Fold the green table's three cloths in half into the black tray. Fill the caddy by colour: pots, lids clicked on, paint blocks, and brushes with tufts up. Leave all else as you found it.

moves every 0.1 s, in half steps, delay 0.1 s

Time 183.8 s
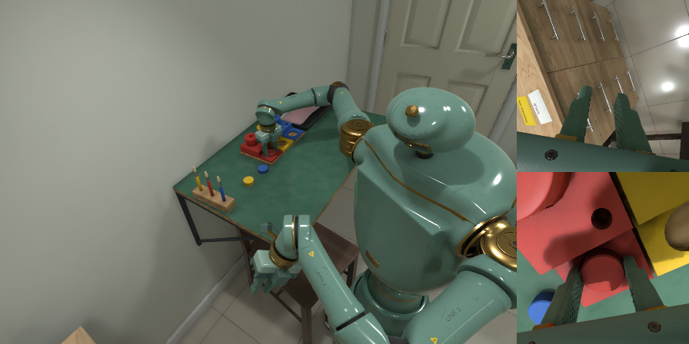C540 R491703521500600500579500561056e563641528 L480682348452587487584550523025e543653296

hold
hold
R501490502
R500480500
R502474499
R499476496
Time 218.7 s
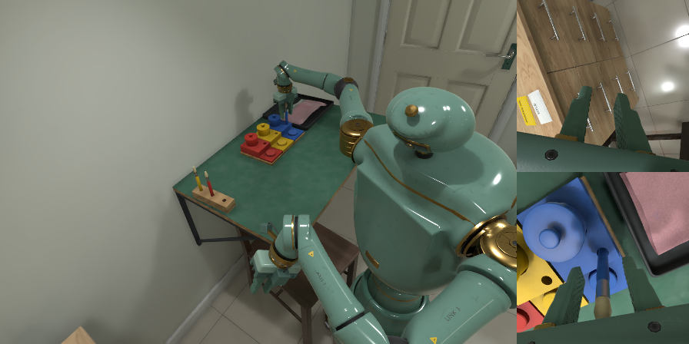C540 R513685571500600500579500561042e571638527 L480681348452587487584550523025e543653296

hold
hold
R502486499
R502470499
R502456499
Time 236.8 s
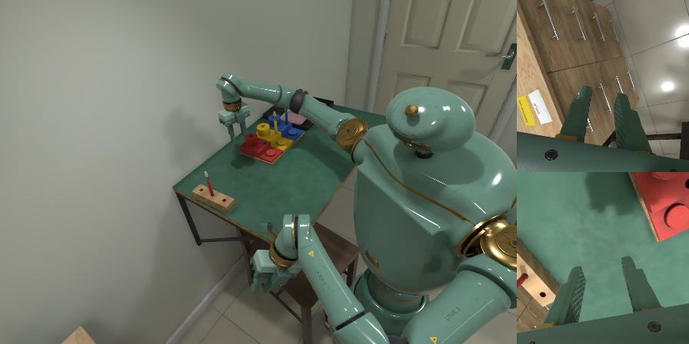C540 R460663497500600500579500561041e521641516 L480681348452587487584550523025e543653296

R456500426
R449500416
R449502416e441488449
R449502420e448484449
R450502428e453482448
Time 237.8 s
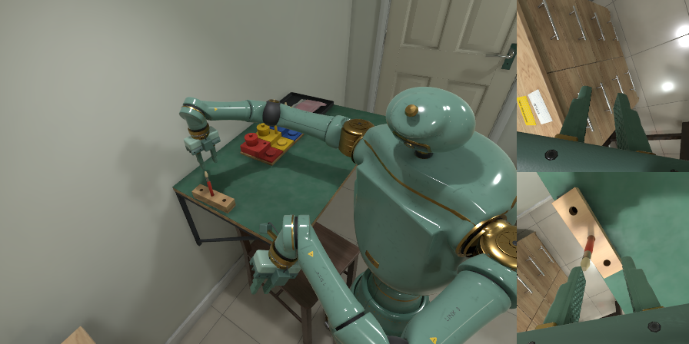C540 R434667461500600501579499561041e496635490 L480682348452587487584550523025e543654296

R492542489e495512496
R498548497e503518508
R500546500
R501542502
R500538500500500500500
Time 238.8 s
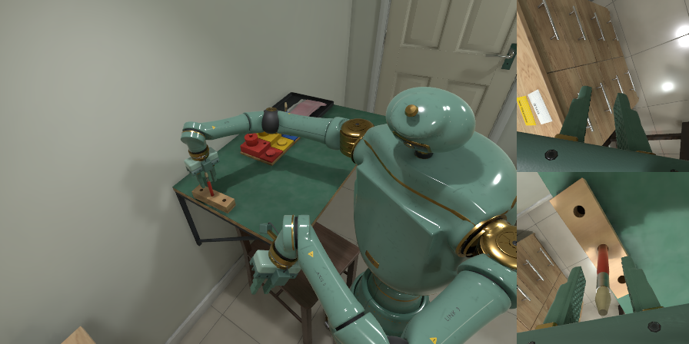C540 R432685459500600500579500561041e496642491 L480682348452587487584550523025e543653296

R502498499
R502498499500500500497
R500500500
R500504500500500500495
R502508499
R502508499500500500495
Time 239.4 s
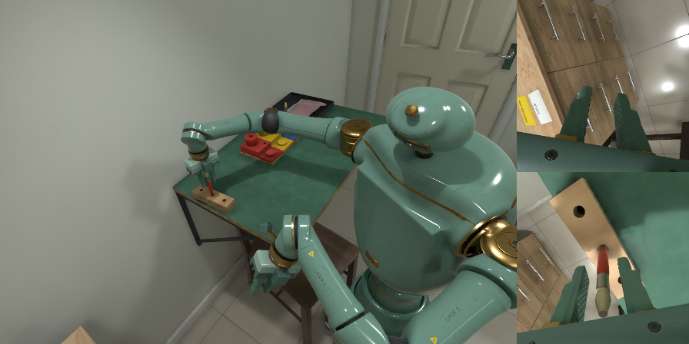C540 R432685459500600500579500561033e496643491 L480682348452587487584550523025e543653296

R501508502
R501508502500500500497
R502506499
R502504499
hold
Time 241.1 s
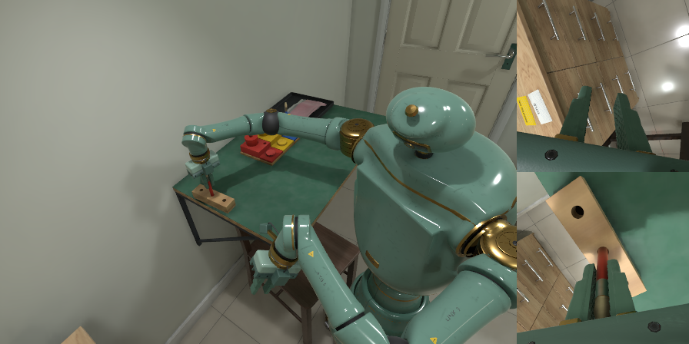C540 R432688459501600500579500561012e496644491 L480682348452587487584550523025e543653296

R500500500501500502497
R500500500500500500497
R501500502500500500497
R501498502498500501497
R500492500498500501497
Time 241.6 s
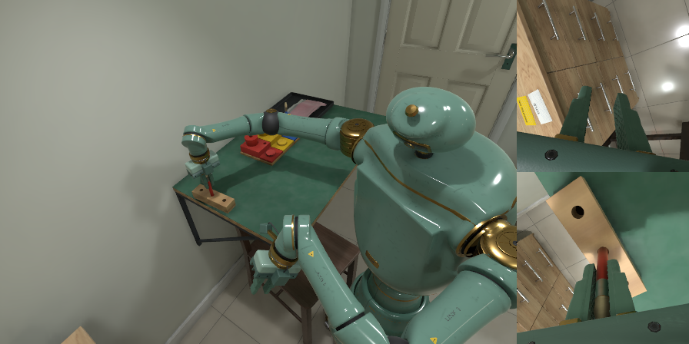C540 R432688459500600500579500561012e496644491 L480682348452587487584550523025e543653296

R502484499500500500497
R502476499500500500497
R503468500500500500497
R501466502500500500497
R503466500500500500497
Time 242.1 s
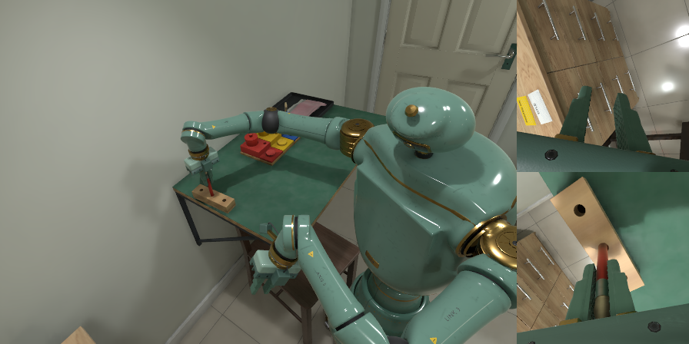C540 R432682459500600500579500561012e496640491 L480682348452587487584550523025e543653296

R506466505
R512468513500500500497
R521472524500500500497
R528480537500500500497
R538486547502500499497
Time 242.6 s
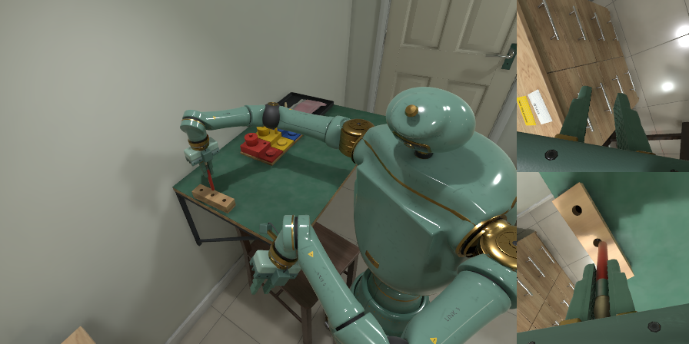C540 R435674462500600500579500561012e497637493 L480682348452587487584550523025e543653296

R544490554502500499497
R550490562500500500497
R555490569
R560492575500500500497
R562494578499500498497
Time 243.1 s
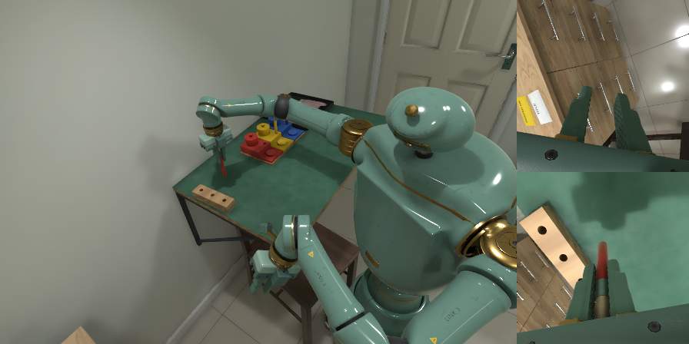C540 R448671479499600500579501561012e513637510 L480682348452587487584550523025e543653296

R562496578499500498497
R561496580
R557496578
R554498574502500499497
R553500573
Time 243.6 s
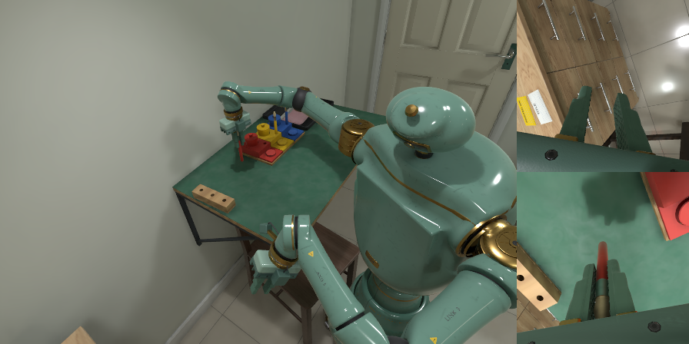C540 R464670500499600500579501561012e532639522 L480682348452587487584550523025e543653296

R550500572
R550502575e562490518
R548504576e565478516
R545502572500500500497e560484512
R538502564
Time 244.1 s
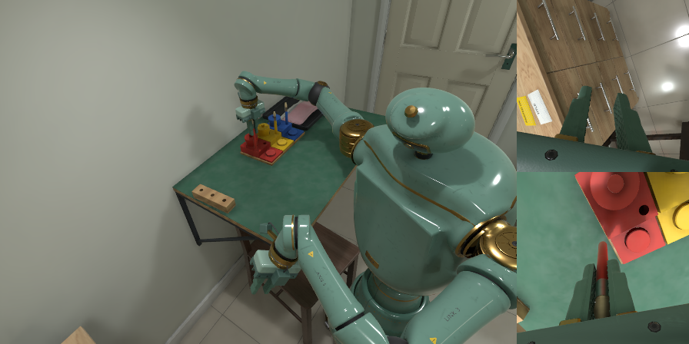C540 R478671520500600500579500561012e549636526 L480682348452587487584550523025e543654296

R530506555
R521508544
R514510532
R511514522502502499497
R507512515500500500497
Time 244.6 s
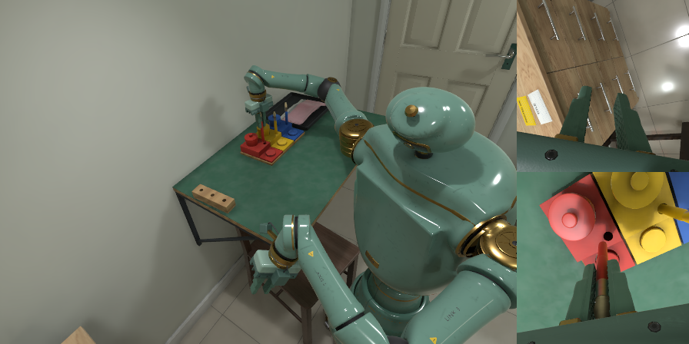C540 R485673533500600500579500561012e555636527 L480682348452587487584550523025e543654296

R503508508500500500497
R501504504
hold
R502500499500500500497
R502500499500500500497
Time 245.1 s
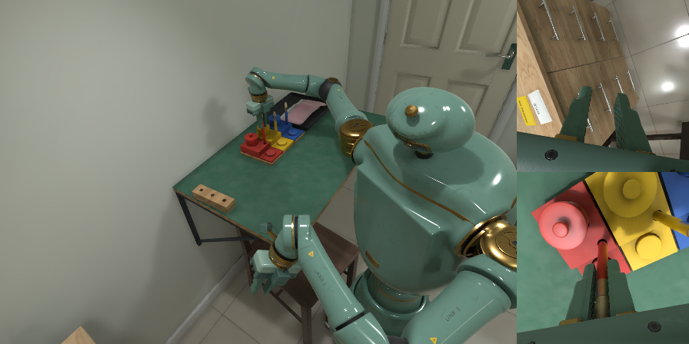C540 R485675534500600500579500561012e555636527 L480682348452587487584550523025e543653296

R500500500500500500497
R500500497500500500497
hold
R502502499
R502506499500500500497
R502510499
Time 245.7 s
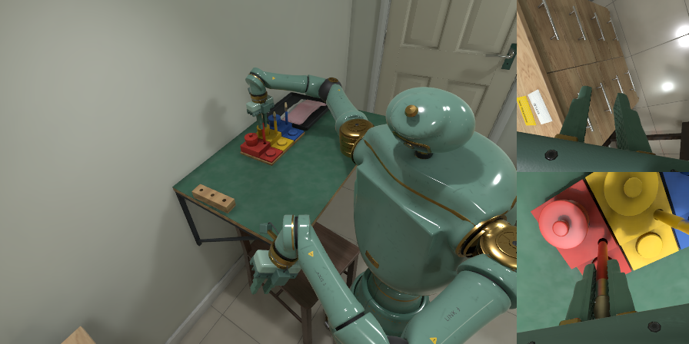C540 R485676534500600500579500561012e555637527 L480681348452587487584550523025e543653296

R500514500
R500514500
R502512499
hold
hold
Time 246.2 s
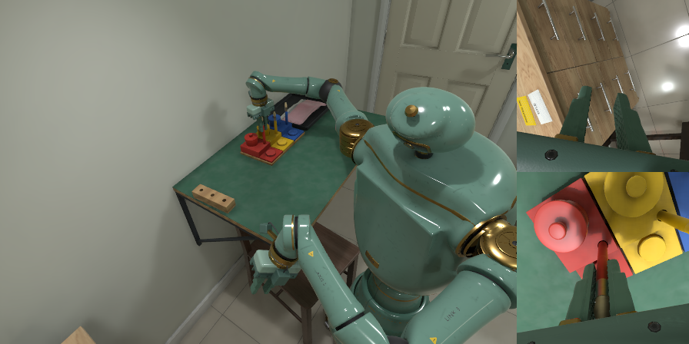C540 R485679534501600500579500561012e556637527 L480682348452587487584550523025e543653296

R500500500
R500500500500500500497
hold
R501502502501500502497
R501508502501500502497
R502514499
R502518499
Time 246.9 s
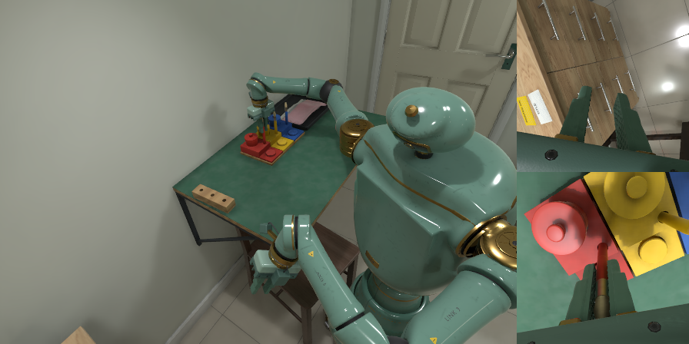C540 R485681534500600501579500561012e556638527 L480681348452587487584550523025e543653296

R502518499e503514500
R500516500
R500512500500500500497
R500508500
R502504499
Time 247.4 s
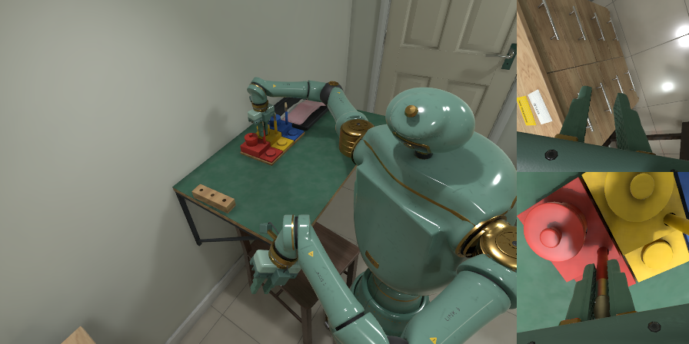C540 R485685534500600500579500561012e557640527 L480681348452587487584550523025e543654296

hold
hold
hold
R500500500499500498514
R500500500499500498510
hold
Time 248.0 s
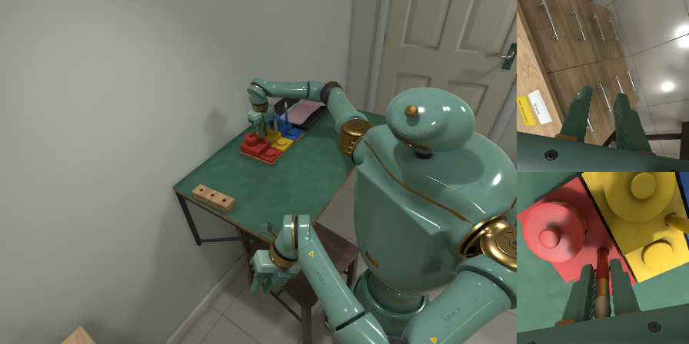C540 R485686534500600500579500561026e557640527 L480682348452587487584550523025e543654296

hold
R502498499501500502516
hold
hold
R501500502
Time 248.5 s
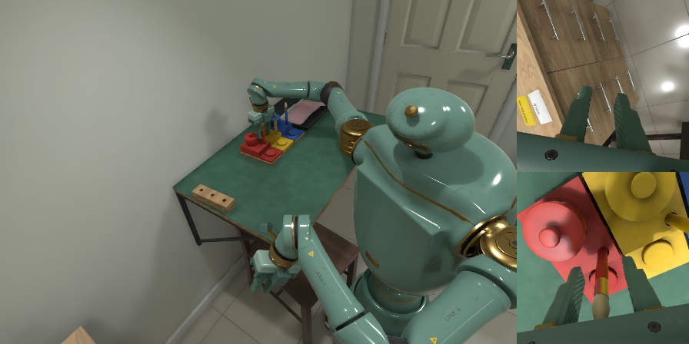C540 R485686534500600501579500561042e557640527 L480682348452587487584550523025e543654296

hold
hold
hold
hold
R500488500
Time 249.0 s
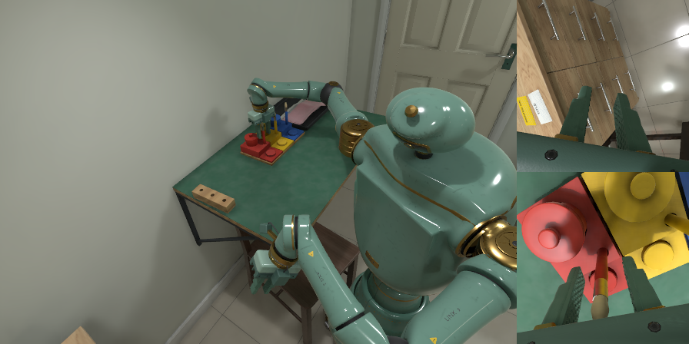C540 R485686534500600501579500561042e557640527 L480682348452587487584550523025e543654296

R502474499
R502462499
R502454499
R500452500
R500452500
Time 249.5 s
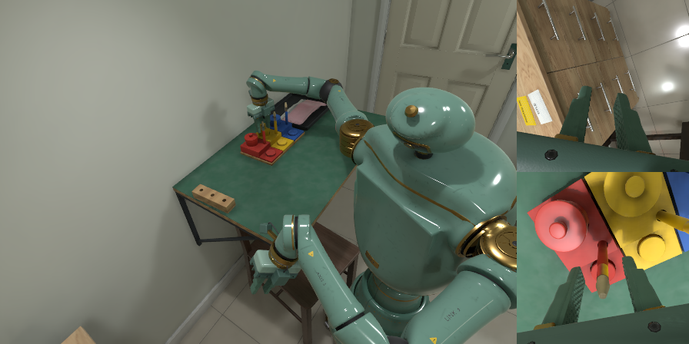C540 R485676534500600501579500561042e556637527 L480682348452587487584550523025e543654296

R500454500
R502456499499500498503
R504456489
R503456478500500500509e498474497 L500500500500500500510
R504466462e503480498
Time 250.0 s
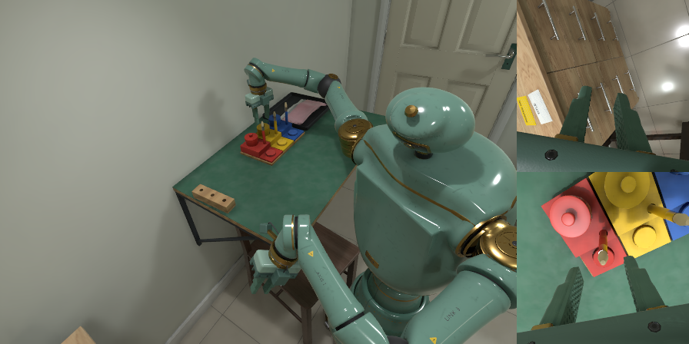C540 R485665532500600500579500561054e554632527 L480682348452587487584550523025e543654296

R506478452500500500513e502488499 L502498499500500500525
R505484444e502494499
R507488437500500500513 L501498502500500500518
R508490428
R509492420498500501514e492498499 L502500499500500500518
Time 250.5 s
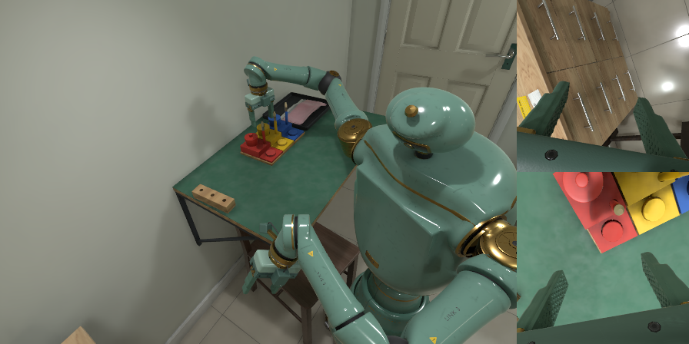C540 R486659515500600501579500561080e554629526 L480681348452587487584550523070e542653297

R511494412
R513494408499500498511 L502500499500500500514
R511496409
R511498412499500498505 L500498500500500500508
R510498427
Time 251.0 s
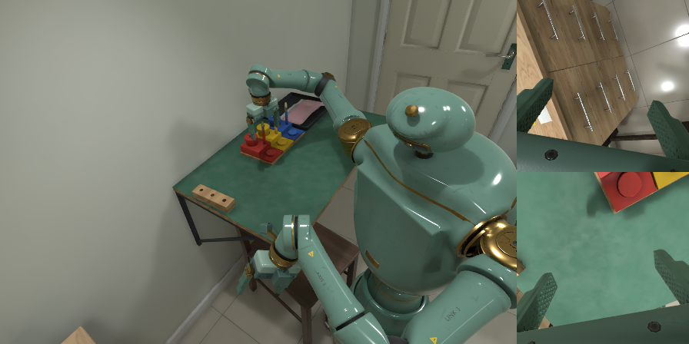C540 R489658493500600501579499561110e549629526 L480682348452587487584550523110e543653296

R507500447
R503500470
hold
hold
hold
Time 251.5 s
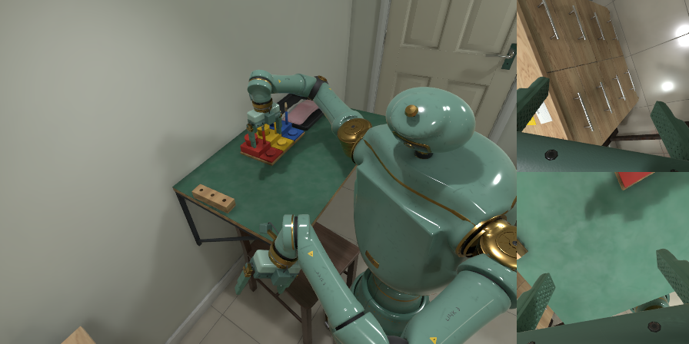C540 R490658484500600500579500561110e542632524 L480681348452587487584550523110e543653297

hold
hold
hold
L502500499
hold
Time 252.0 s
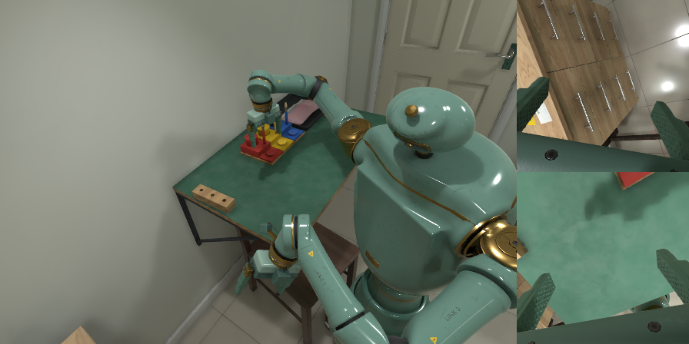C540 R490658484500600500579500561110e542632524 L480682348452587487584550523110e543653296

hold
hold
hold
hold
hold
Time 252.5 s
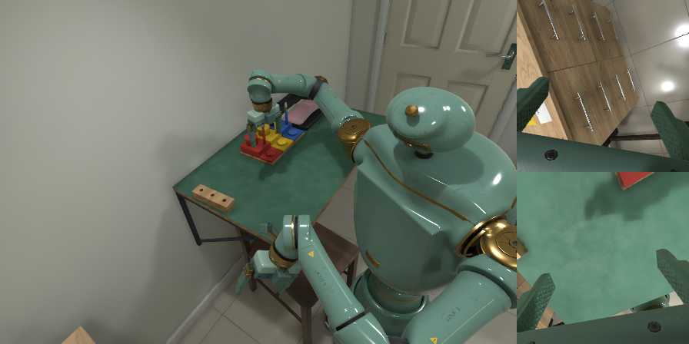C540 R490658484500600500579500561110e542632524 L480682348452587487584550523110e543653296

done
